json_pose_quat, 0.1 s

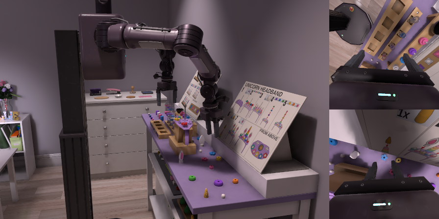R 521 -160 106, 14 5 -99, 34 -94 0, 40. L 384 218 182, 0 0 -100, 86 51 0, 110. Base. Camera 57 -1337 514, 19 95 -23, 98 -20 -1
{"right": {"position": [0.521, -0.160, 0.106], "rotation": [0.014, -0.982, -0.171, -0.075], "gripper": 0.040}, "left": {"position": [0.384, 0.218, 0.182], "rotation": [0.002, -0.496, -0.869, 0.001], "gripper": 0.110}, "base": [0.000, 0.000, 0.000]}

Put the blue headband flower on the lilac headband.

{"right": {"position": [0.521, -0.160, 0.067], "rotation": [0.009, -0.991, -0.106, -0.085]}}
